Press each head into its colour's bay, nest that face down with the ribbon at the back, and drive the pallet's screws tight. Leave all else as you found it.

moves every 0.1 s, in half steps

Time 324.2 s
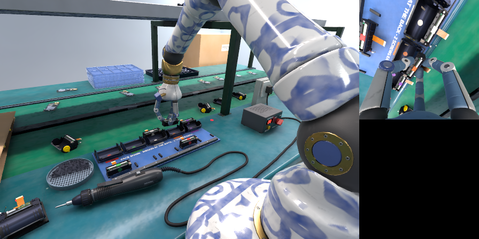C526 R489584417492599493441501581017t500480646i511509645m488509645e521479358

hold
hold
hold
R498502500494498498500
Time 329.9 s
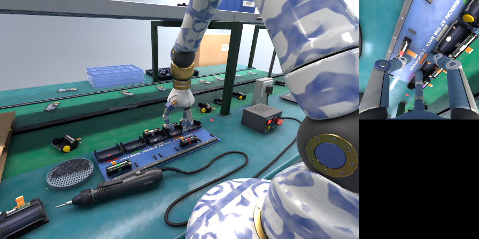C526 R502583399499600501441499581039t500473647i524513647m476513647e525464344

R523506458
R516504471
R509502483
hold
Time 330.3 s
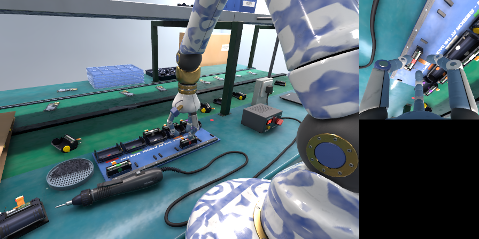C526 R506583393499600501441499581039t500473647i524513647m476513647e527461341

hold
hold
hold
hold
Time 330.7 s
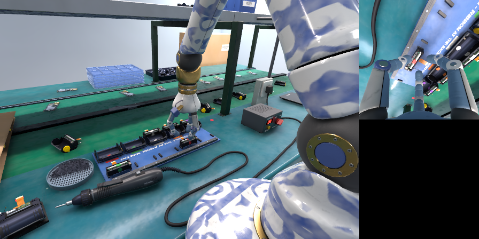C526 R506583393499600500441499581039t500473647i524513647m476513647e526461341

R500518500498500498500t500502499i498499499m503499499
R502534502t500506498i494497498m507496497
R502534502t500502499i499500499m502499499
R502522500t500504499i496498499m504498499
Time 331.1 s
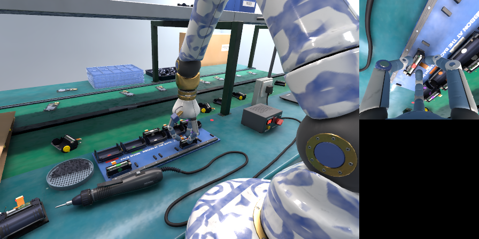C526 R506588393500600499441501581030t500476646i520511645m481511645e525463344

R500512498t500499501i501501501m498501501
Rt500501500i498499500m502499500
Rt500498501i501501501m498501501
hold
Rt500501501i499500501m501500501
Rt500504500i497498500m503498500
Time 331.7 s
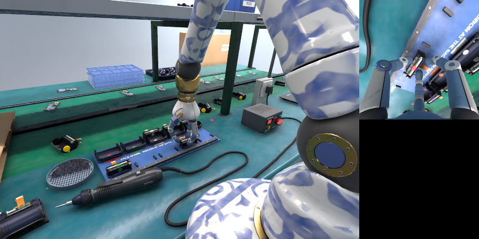C526 R506590393500600499441501581032t500476647i520512646m480512646e525464345

R500502500t500505500i496498500m504498500
Rt500505500i496497500m504497500
Rt500501500i496498500m504498500
Rt500501500i500499500m501499500
